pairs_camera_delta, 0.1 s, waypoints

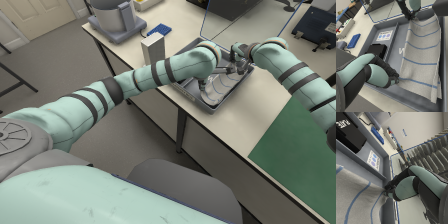R 280 -228 642, 10 18 98, -38 -90 20, 0, tips 12 31 104, 18 41 105, 4 41 104. L 134 -98 580, 20 64 74, 6 75 -66, 0, tips 11 -34 104, 18 -41 105, 6 -40 105. Base. Camera 1388, -3 -48 -88

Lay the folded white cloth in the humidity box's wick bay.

R: position x=-7 y=-2 z=+13 rotation rx=-0.2 ry=-0.1 rz=+0.2 thumb thumb_x=+3 thumb_y=+19 thumb_z=-8 index index_x=-2 index_y=-14 index_z=-7 middle middle_x=+0 middle_y=-3 middle_z=-2 | L: position x=-8 y=-1 z=+14 rotation rx=+0.1 ry=-0.1 rz=+0.0 thumb thumb_x=+3 thumb_y=-19 thumb_z=-8 index index_x=-2 index_y=+14 index_z=-7 middle middle_x=-1 middle_y=+7 middle_z=-4 | base forward=+0 left=+0 turn_left=+0.0
